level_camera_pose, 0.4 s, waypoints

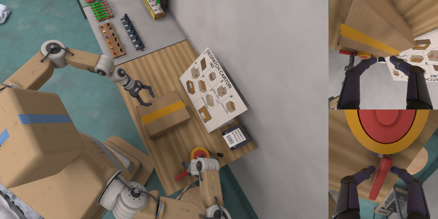R 187 1096 50, 0 100 0, 76 0 -64, 35, tips 0 -27 145, 0 25 146. L -34 943 411, 67 71 -23, 33 0 94, 29, tips 0 23 146, 0 -22 146. Base. Camera 1133, 4 94 35, 100 -4 0
R547774263500600500576500436035t500500500i500500500 L492736353567571477533500594029t500500500i500500500 B500500500

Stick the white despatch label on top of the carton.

R547767263500600500576500436036i500501501
